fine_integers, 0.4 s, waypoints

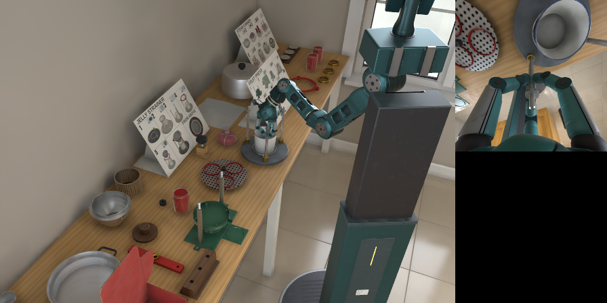R 456 304 977, 1 -1 -100, 10 -99 1, 5, tips 0 -10 151, 10 6 152, -10 6 152. Base. Camera -1181 572 2144, 79 -4 -61, -5 -100 0
45620,30437,97656,31276,1634,165,491,0,-983,15118,981,566,15177,-961,555,15154,0,0,0

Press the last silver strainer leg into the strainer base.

45616,30443,98004,31286,1636,181,623,0,261,14373,-969,-534,13830,936,-543,13812,3,0,-1
